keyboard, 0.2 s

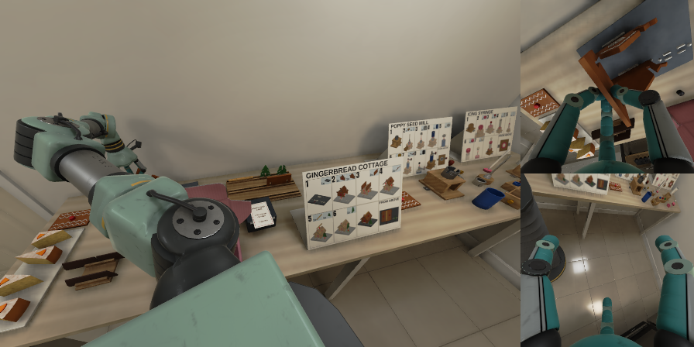R 376 193 -337, 30 65 70, 92 0 -39, 142, tips 0 -82 147, 71 41 147, -71 41 147. L -520 485 539, 1 100 1, 95 -1 30, 2, tips 0 14 146, 4 -4 145, -6 -4 144. Base. Head 62 40. Camera 1446, 0 64 76, 100 0 0

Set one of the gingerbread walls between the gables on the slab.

L> f5 l1 z13
